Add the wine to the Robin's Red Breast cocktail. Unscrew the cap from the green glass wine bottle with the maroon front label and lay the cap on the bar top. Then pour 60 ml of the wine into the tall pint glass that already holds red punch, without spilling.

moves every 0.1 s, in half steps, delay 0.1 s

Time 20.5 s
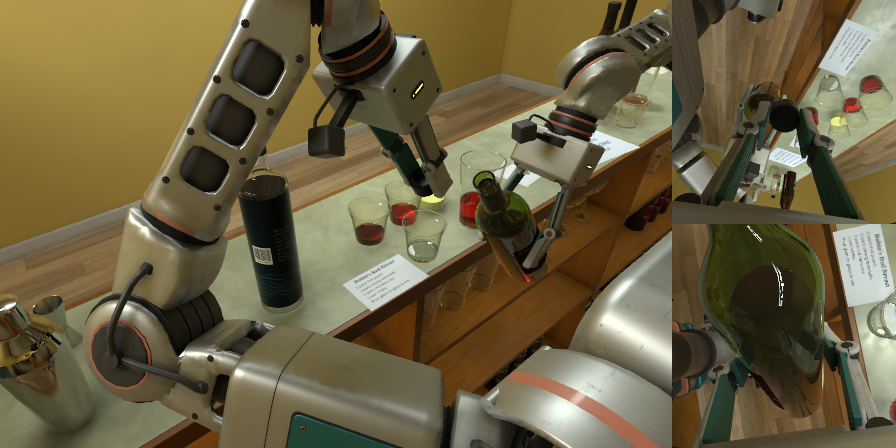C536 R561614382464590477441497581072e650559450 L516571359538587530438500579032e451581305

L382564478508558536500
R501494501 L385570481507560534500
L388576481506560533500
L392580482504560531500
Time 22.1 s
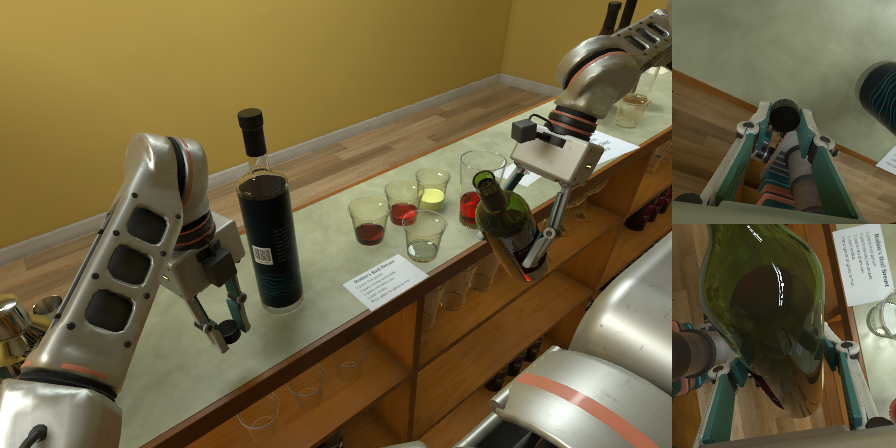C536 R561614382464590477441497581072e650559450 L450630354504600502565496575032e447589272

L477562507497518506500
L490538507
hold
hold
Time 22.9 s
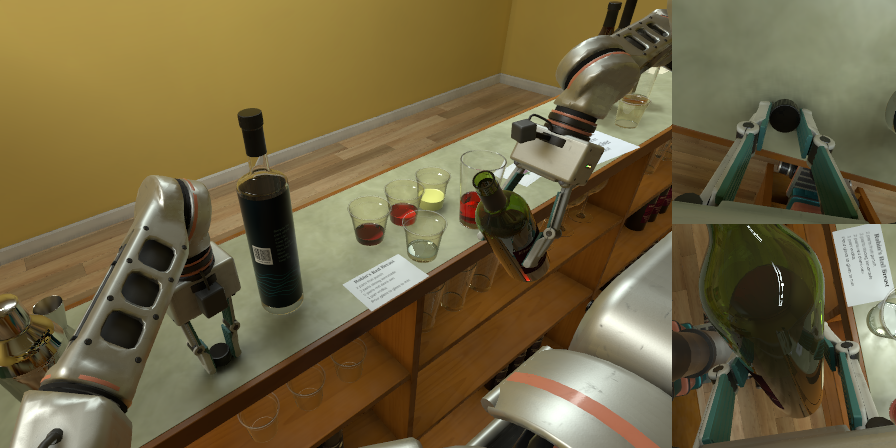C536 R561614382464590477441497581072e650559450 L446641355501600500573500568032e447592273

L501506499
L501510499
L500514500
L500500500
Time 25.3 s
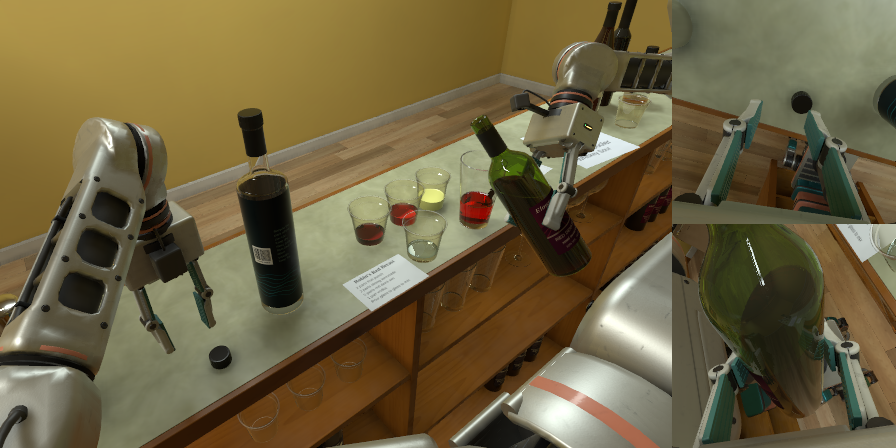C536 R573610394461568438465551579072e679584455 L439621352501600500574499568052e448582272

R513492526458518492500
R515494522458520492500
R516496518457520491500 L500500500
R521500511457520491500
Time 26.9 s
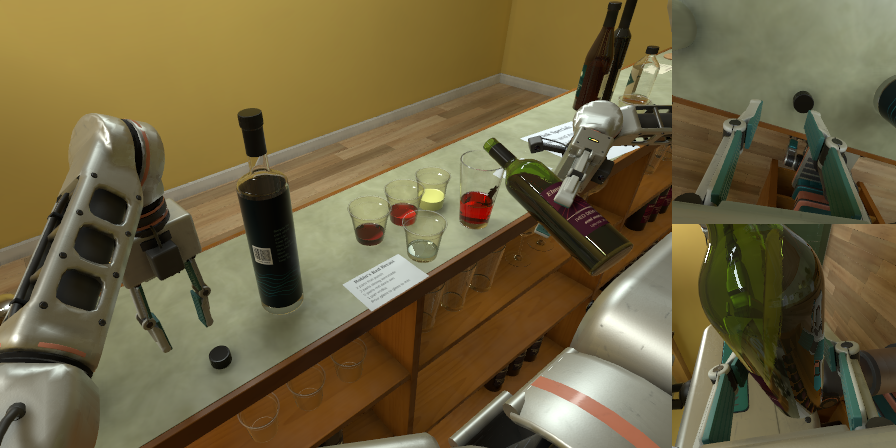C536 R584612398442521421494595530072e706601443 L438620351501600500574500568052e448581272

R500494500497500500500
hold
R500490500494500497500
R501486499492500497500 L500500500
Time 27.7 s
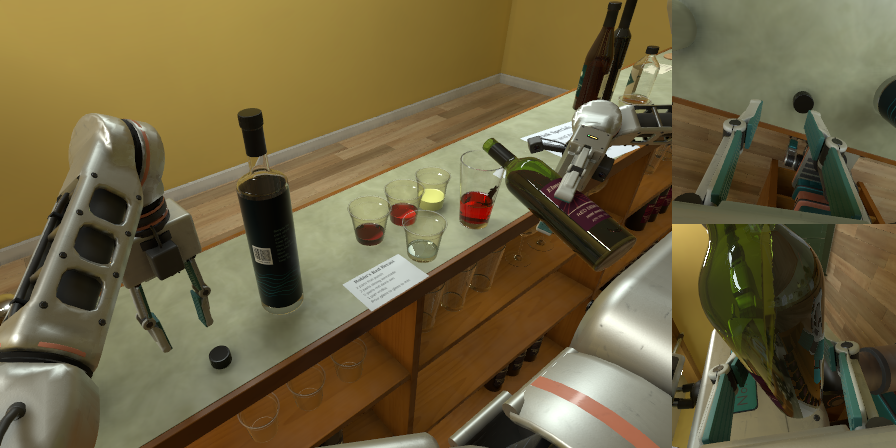C536 R584610398443518420496597525072e706601443 L438620351501600500574500568052e448581272

R501478499483500494500e499494501
R501478499486500494500
R500480497489500494500
R500482497490500495500
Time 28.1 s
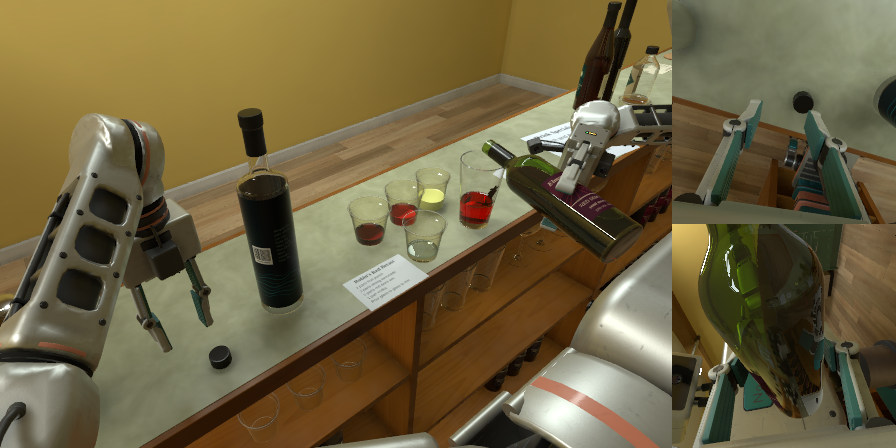C536 R584607398443513419500599515072e706601443 L438620351501600500574500568052e448582273

R501486499492500497500
R501490499493500498500
R501494499496500498500
hold
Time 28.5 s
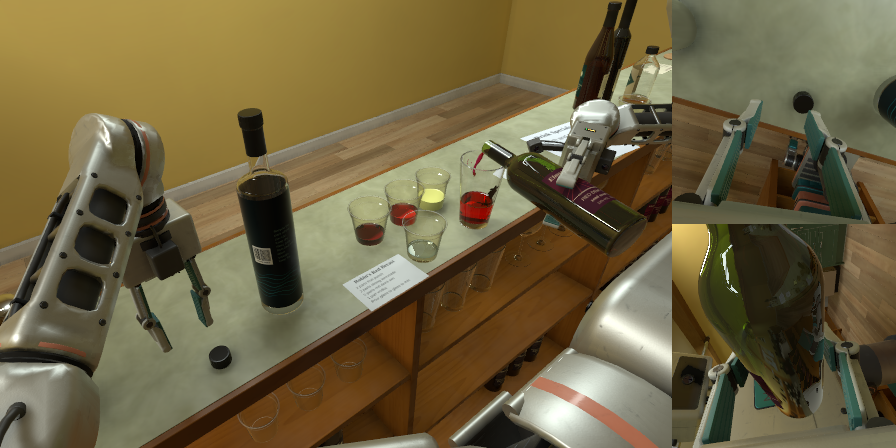C536 R585605398443510418502599511072e705601443 L438620351501600500574500568052e448582273

R500496500
hold
hold
hold
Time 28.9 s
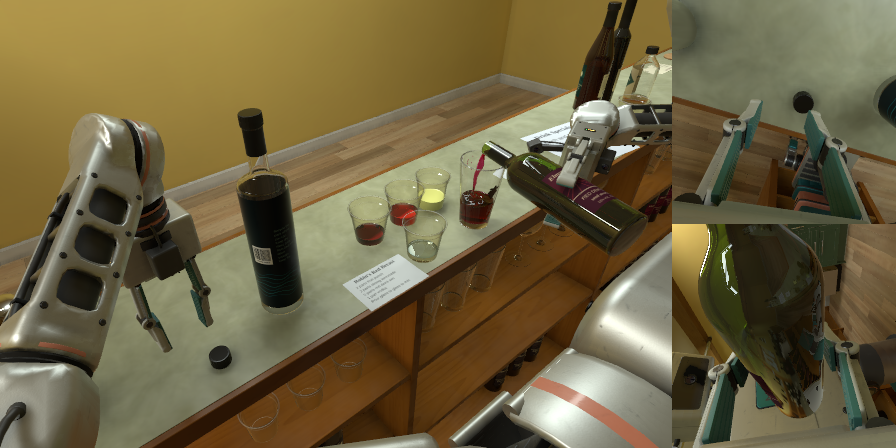C536 R585605398444510418502599510072e705601443 L438620351501600500574500568052e448582273

hold
hold
hold
hold
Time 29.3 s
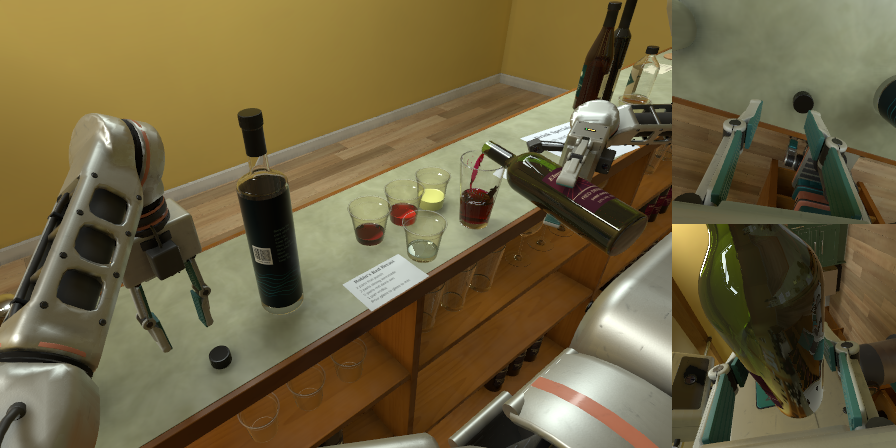C536 R585605398444510418502599511072e705601443 L438620351501600500574500568052e448582273

hold
hold
hold
hold
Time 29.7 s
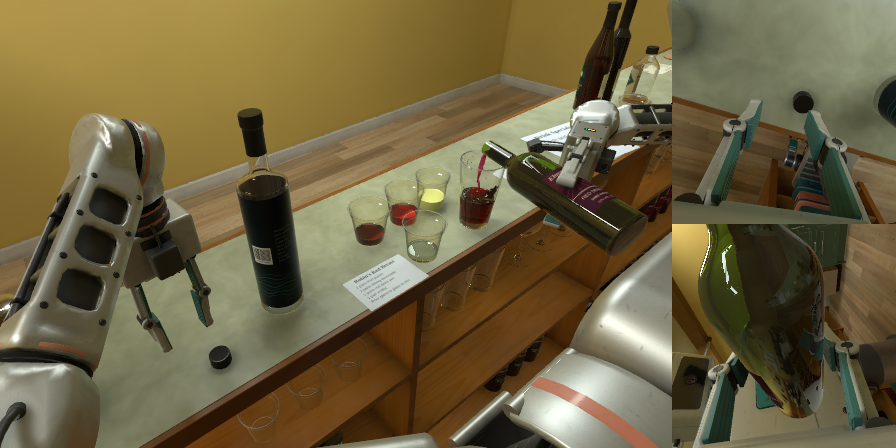C536 R585605398444510418502599511072e705601443 L438620351501600500574500568052e448582273

hold
hold
hold
hold
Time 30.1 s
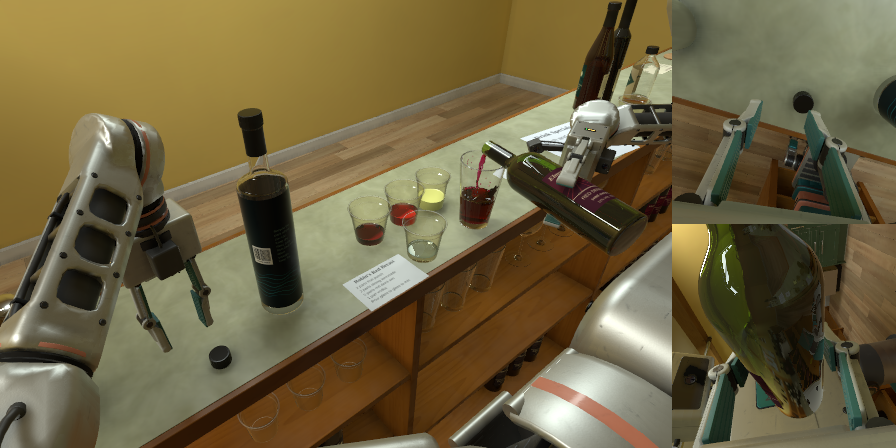C536 R585605398444510418502599511072e705601443 L438620351501600500574500568052e448582273

R500498500
R500506500506500503500
R499514501514500506500
R499520501518500508500
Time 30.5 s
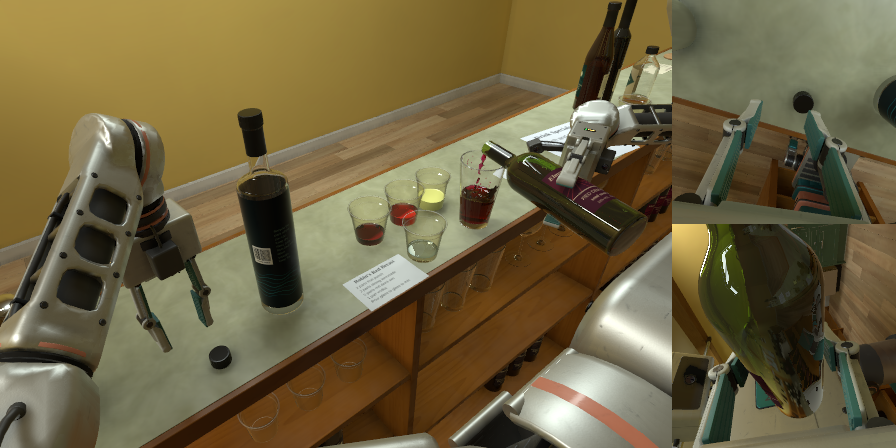C536 R584606398443511418501599512072e705601443 L438620351501600500574500568052e448582273

R499524501521500508500
R499524501522500509500
R500524503521500508500
R501516501514500506500
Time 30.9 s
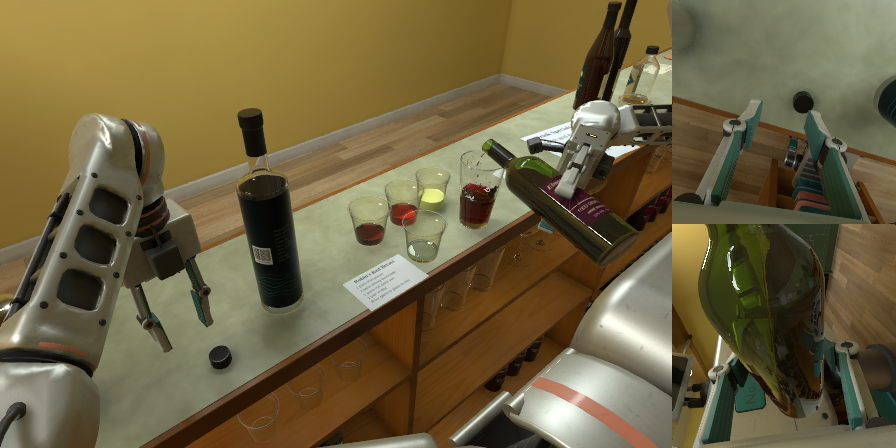C536 R584610398443518420496597525072e706601443 L438620351501600500574500568052e448582273

hold
R500500500
hold
hold
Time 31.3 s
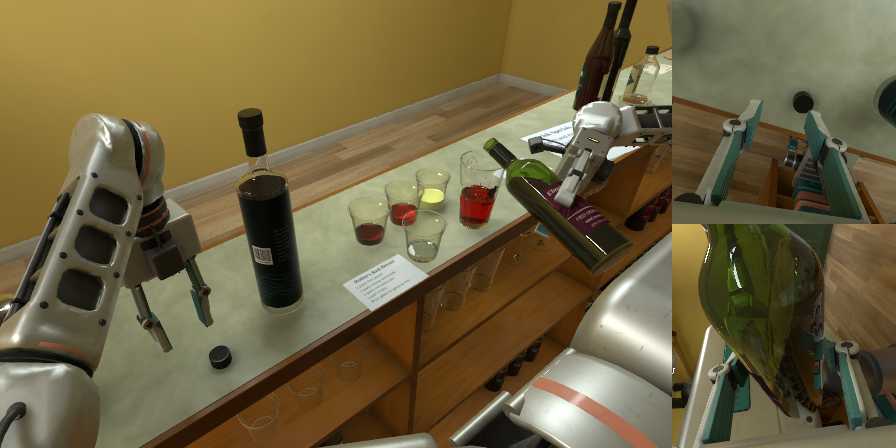C536 R584612398442520421494595529072e706601443 L438620351501600500574500568052e448582273

hold
hold
hold
hold
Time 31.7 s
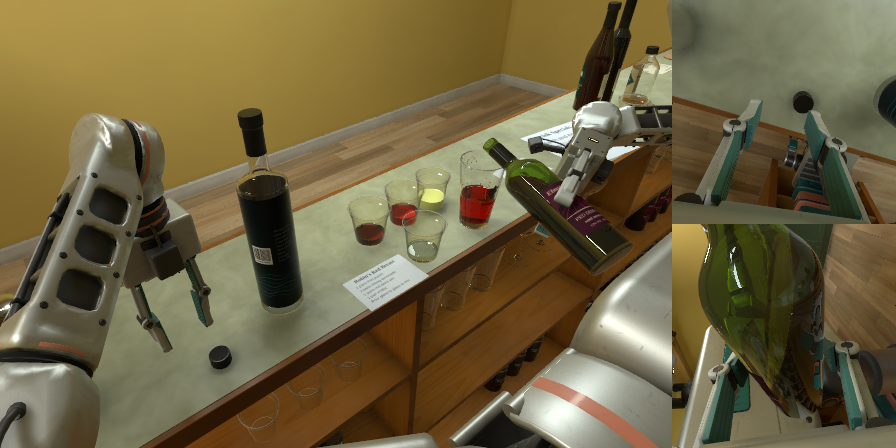C536 R584612398442520421494595529072e706601443 L438620351501600500574500568052e448582273

hold
R493490498503500500500
R483482494508502500500
R462466491517502504500
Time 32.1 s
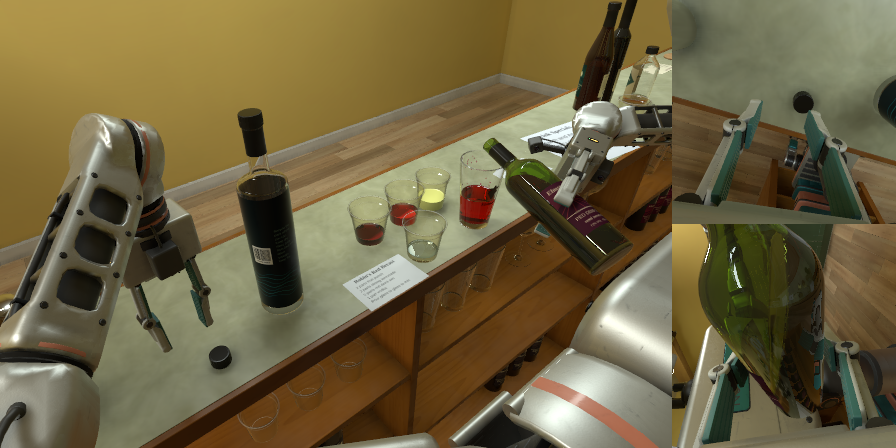C536 R584612398442521421494595530072e705601444 L438620351500600500574500568052e448582273

R440452487525504507500
R418440488533506513500
R403436489539508516500e416446542
R396438490542508516500e405438541
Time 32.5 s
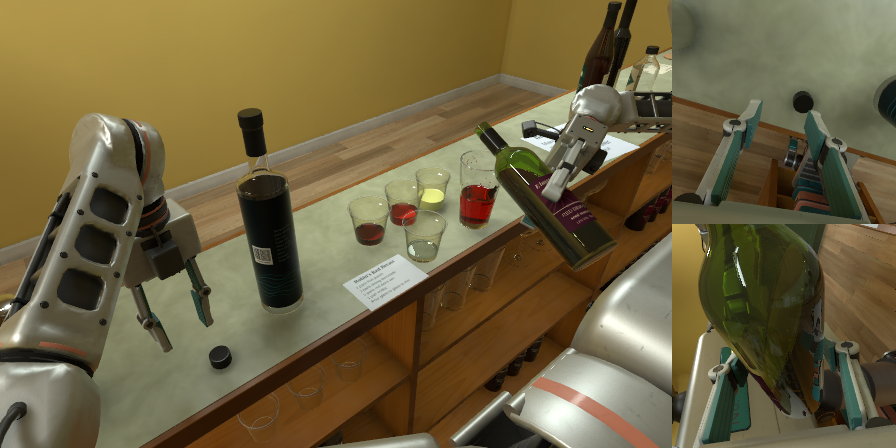C536 R573604396439530427490589545072e695596450 L438620352500600500574500568052e448582273

R393444492543508515500e399428535
R390450495543508515500e395426528
R390458498543508518500e399420517
R388464499543508518500
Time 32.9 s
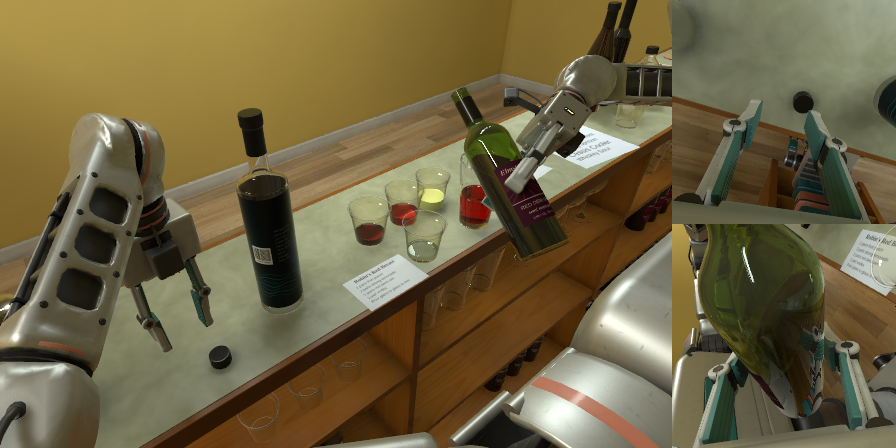C536 R556596395434542438486574566072e677584455 L438620351500600500574500568052e448582273

R388470502543508518500
R388478502545510516500
R386486506546510518500
R385494508546508518500
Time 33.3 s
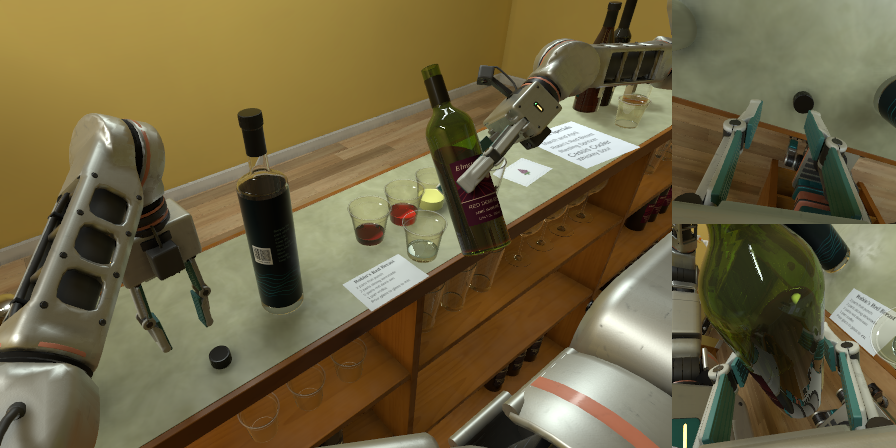C536 R537593395427550453483554583072e661569454 L438620351500600500574500568052e448581273

R385500510546508518500
R383512512543508518500
R383524515543508518500
R385544516543508518500
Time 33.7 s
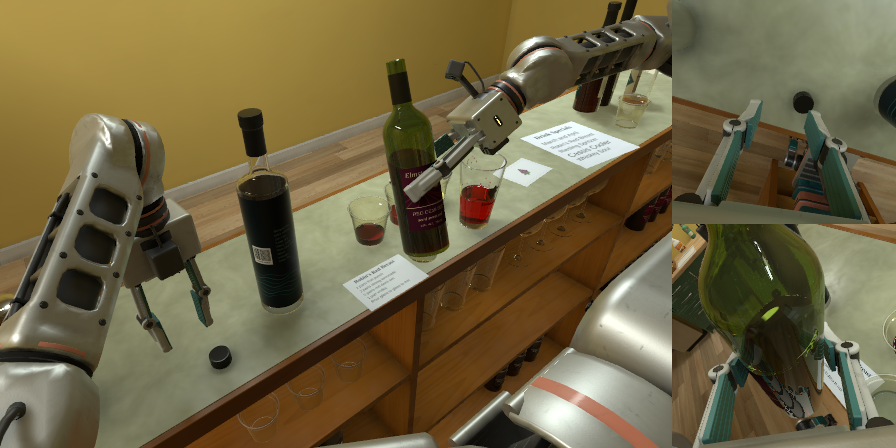C536 R518595396420552470483529594072e645558449 L438620351500600500574500568052e448581273

R389562520542506516500
R403584521535506511500e399514481
R421596523528504510500e414548498
R448588520e439558507
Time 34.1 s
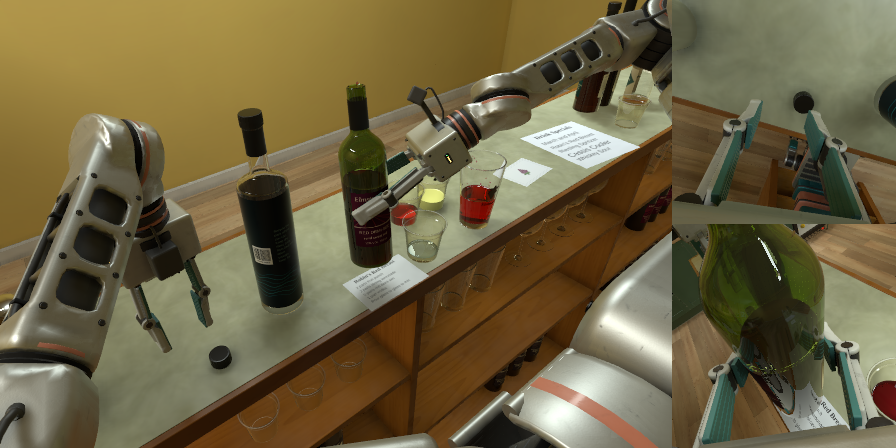C536 R499606399416551484485506599072e628558446 L438621351500600500574500568052e448581273

R471568516510502505500e463552510
R487540509e483532508
R495522507e491520505
Re497508503
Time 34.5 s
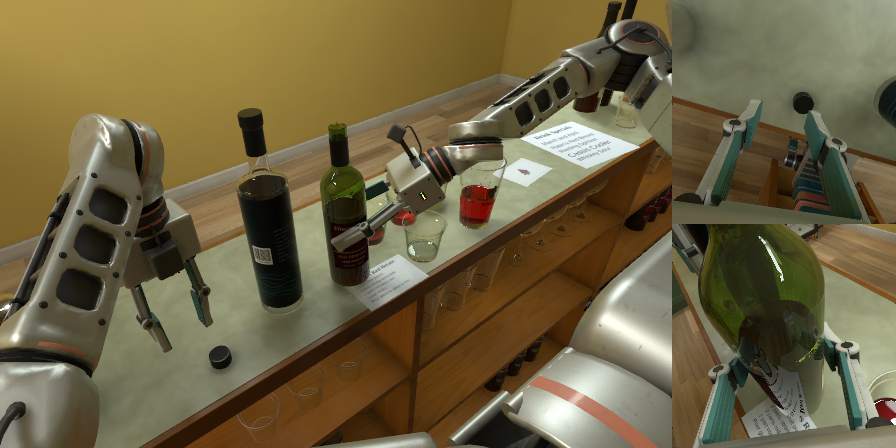C536 R494618401414550488486500599072e623566447 L438620351501600500574500568052e448581272

hold
hold
hold
R501504501501500499525
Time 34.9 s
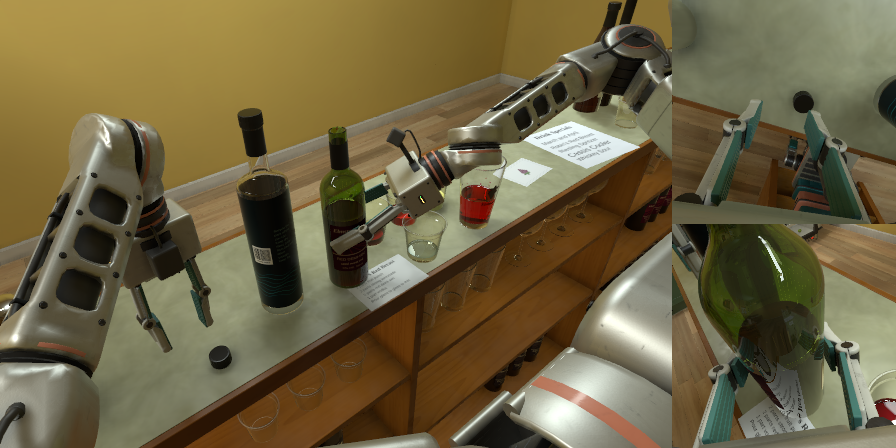C536 R494618401414549488486500599072e623566448 L438620351501600500574500568052e448581272

hold
R503502503
R504502502
R506498500
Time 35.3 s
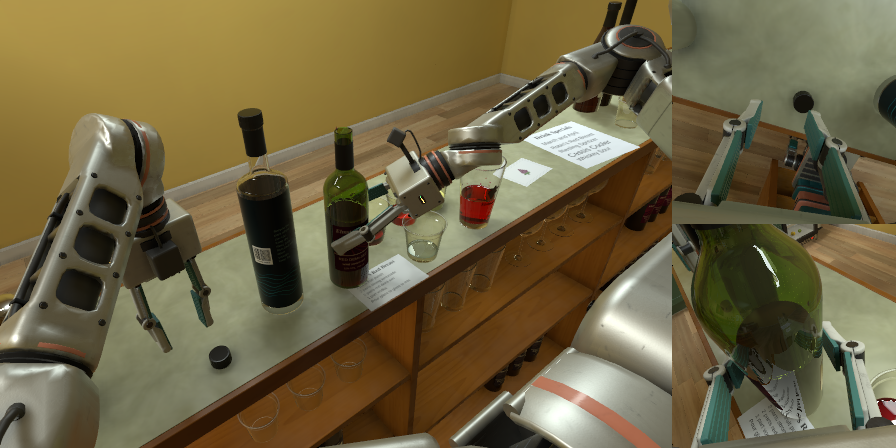C536 R494618402414549488486500599090e623566448 L438620351500600500574500568052e448581272

R511496501
R528486504
R551478508e551478508
R582472512e580474514
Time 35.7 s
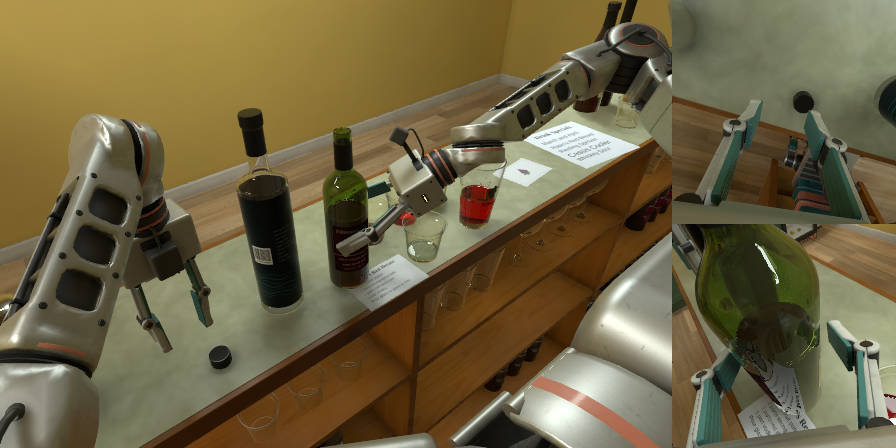C536 R497617402414550488486500599097e627564449 L438621351501600500574500568052e448581272

R603476517e601476516
R608484518e608488518
R603492517e604494513
R579496512e583496508
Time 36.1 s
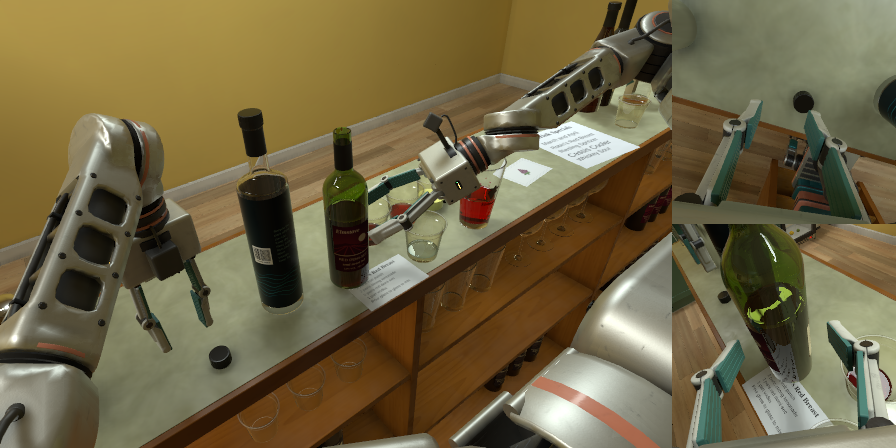C536 R513613405414549489487500599097e644562451 L438620351501600500574500568052e448582272

R556496508e559494503
R531498504e533494500
Re516496499
hold
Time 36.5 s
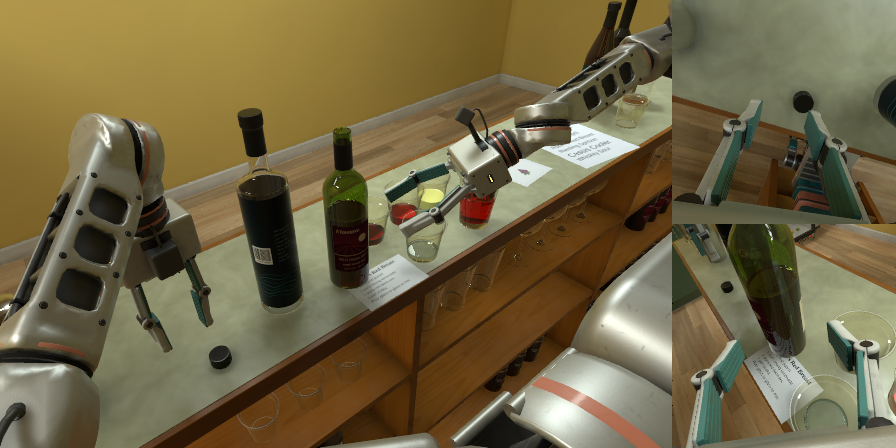C536 R522613406414550488486500599097e652562452 L438620351501600500574500568052e448581272

hold
hold
R492496497500500500513
R480494493500500500506
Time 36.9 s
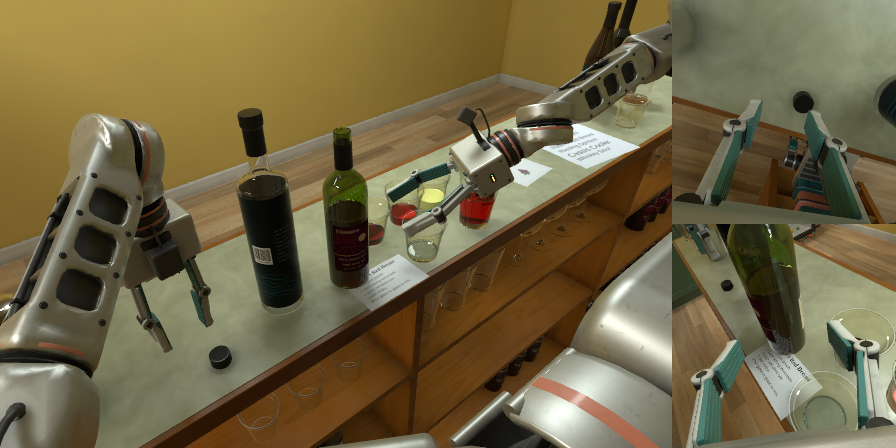C536 R522613406414550488486500599097e651561452 L438620351500600500574500568052e448582273

R462492488500502500500
R444494483e438494492
R429500481500504500496e423498489
R419508479501504501494e413506488
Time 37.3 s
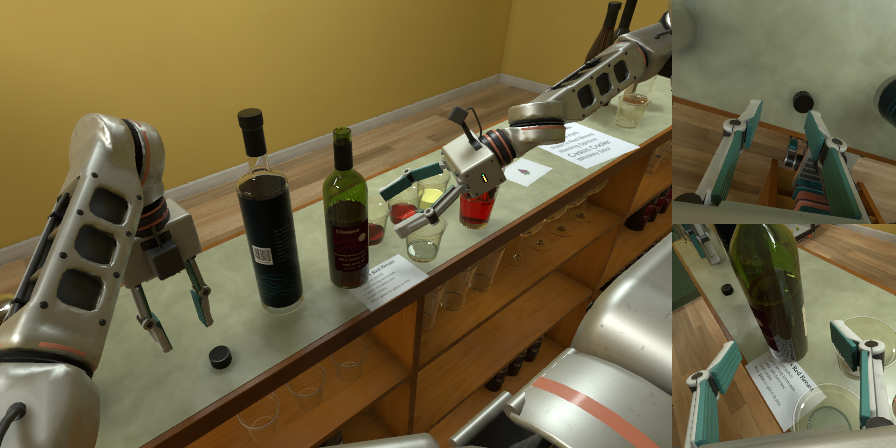C536 R516612404414550489487500599100e643560450 L438620351500600500574500568052e448581273

R414518483e408520489
R416526485500504503500e411528489
R427530488499502501500
R441528492
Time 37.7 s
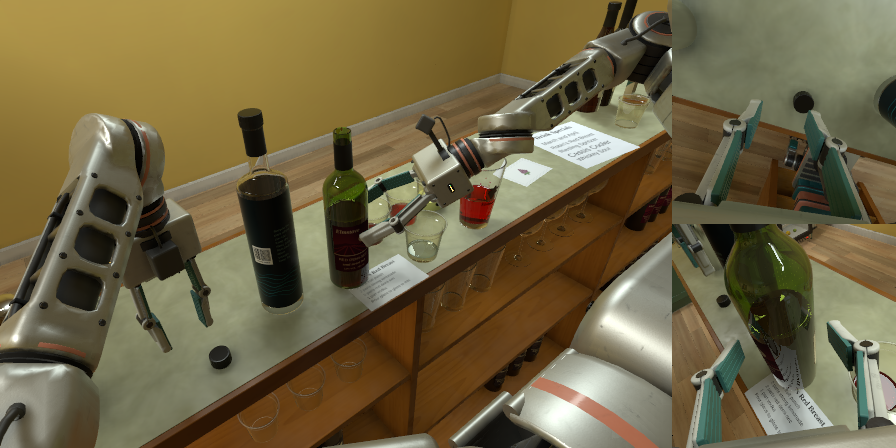C536 R502615402414550491489500599097e628563448 L438620351500600500574500568052e448581273

R461520495
R476514498
R487506498
hold
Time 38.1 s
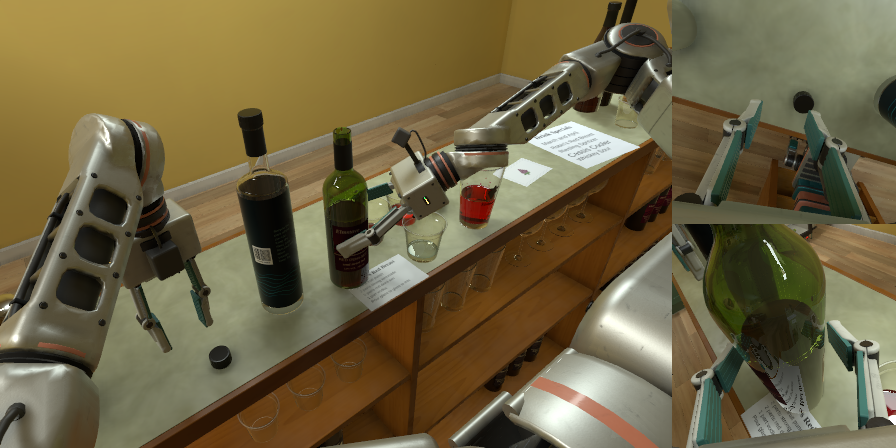C536 R495618401414550491489500599097e623566448 L438620351500600500574500568052e448581272

hold
hold
hold
R500502500500500500460
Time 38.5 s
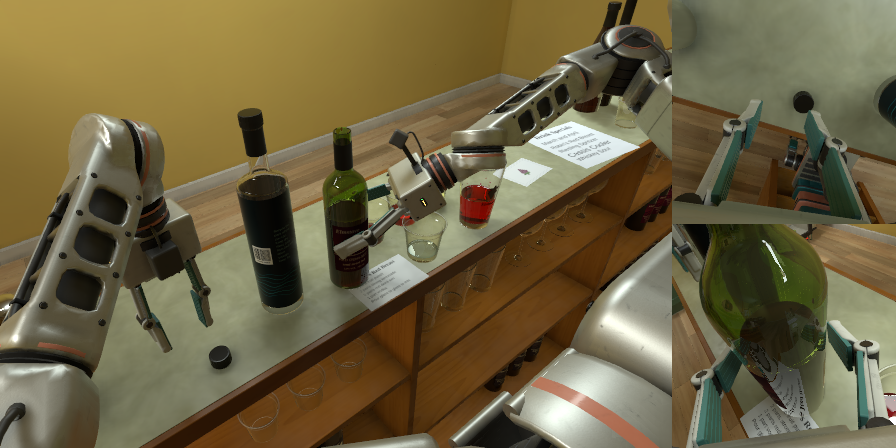C536 R495618401414549491489500599097e622566448 L438620351500600500574500568052e448582272

R500502500500500500460
R500500500500500500460
R500500500500500500460
R501500499500500500490
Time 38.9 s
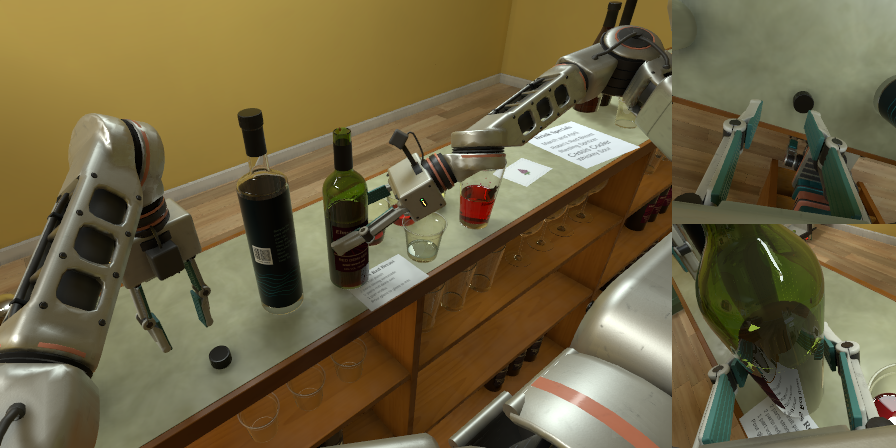C536 R494618401414549491489500599072e622567448 L438620351501600500574500568052e448582272

R501500499500500500490
R501494499500500500490
R501486499
R500470500
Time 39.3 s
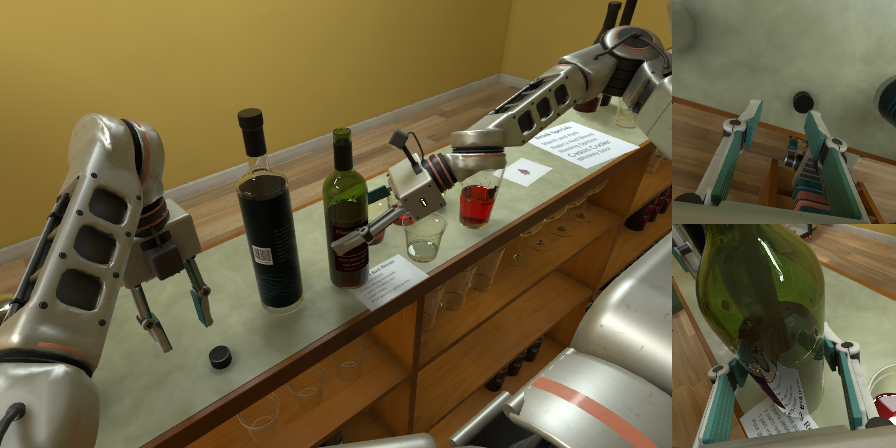C536 R495618401414549491489500599072e622567448 L438620351501600500574500568052e448582273

R500448500e509454483
R500428500
R503420497
R501428499
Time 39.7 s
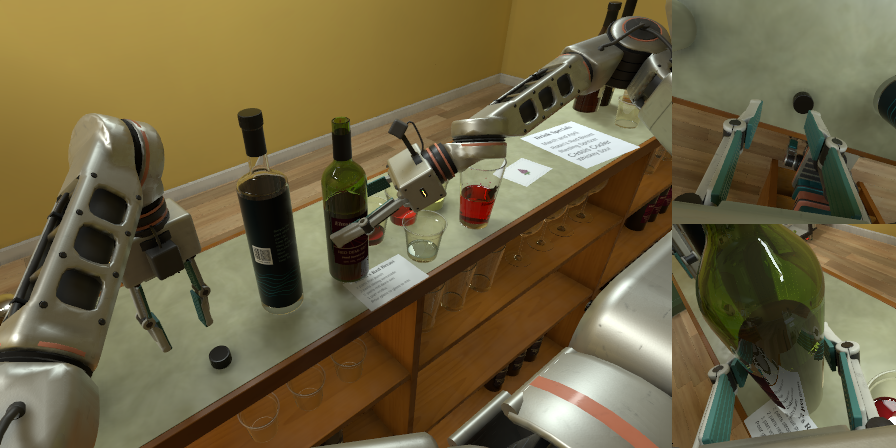C536 R494611401414550490489500599072e624559445 L438620351501600500574500568052e448581273

R501440499
R501460501
hold
hold
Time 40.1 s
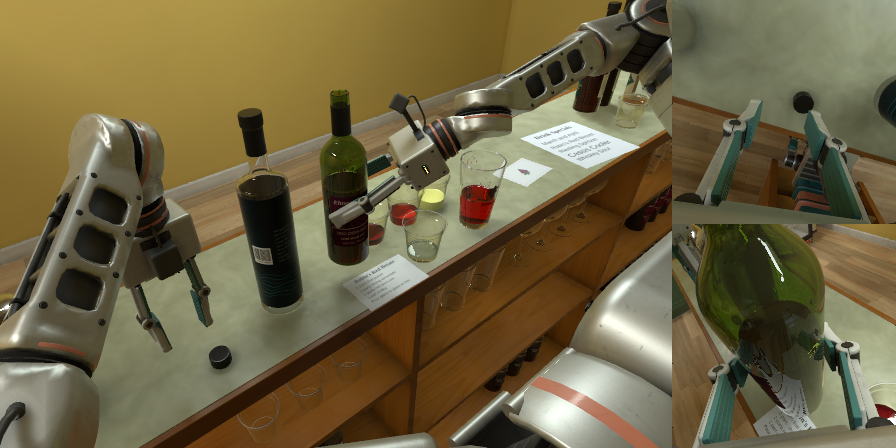C536 R494603401414550491489500599072e626555443 L438620351501600500574500568052e448581273

hold
hold
hold
R507494496499500499500
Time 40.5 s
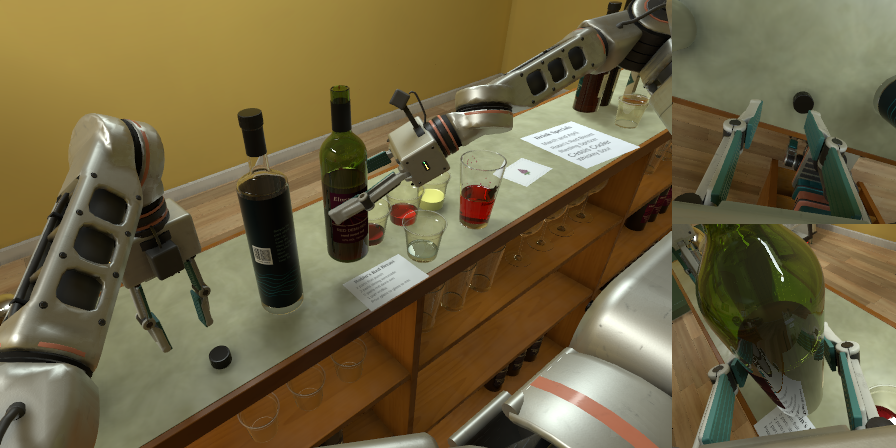C536 R494602401414549491489500599072e626554443 L438620351501600500574500568052e448582273

R514494495496500498500
R529494490489500497500e522496507
R543496488482498495500e536500513
R562496484473498495500e553506519
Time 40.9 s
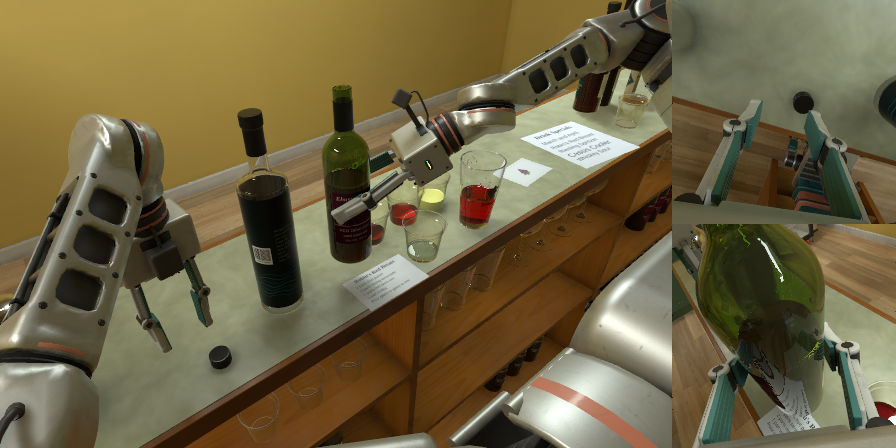C536 R497602400414550489489504599072e629554444 L438621351501600500574500568052e448581272

R576498482468496491500
R587498483462496491500
R593500483459496488500
R597502485457496488500
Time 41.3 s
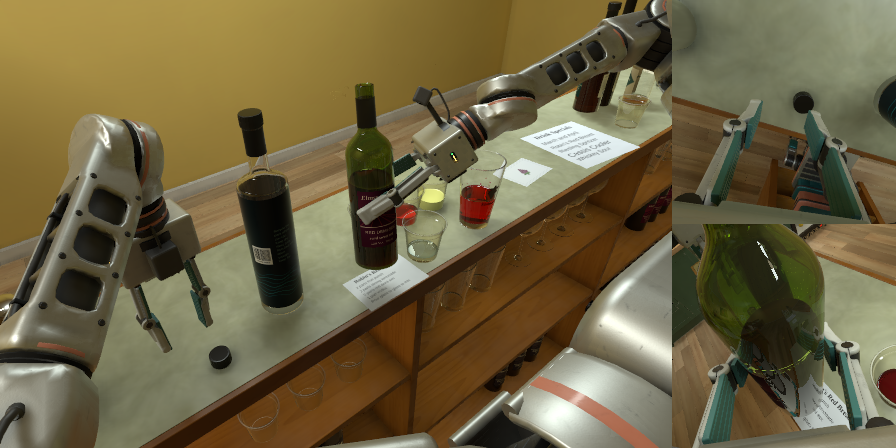C536 R509602397417551478488523597072e641558449 L438621351501600500574500568052e448582272

R598504489457496488500
R600508490457496488500
R599508493457496488500
R599510496457496488500
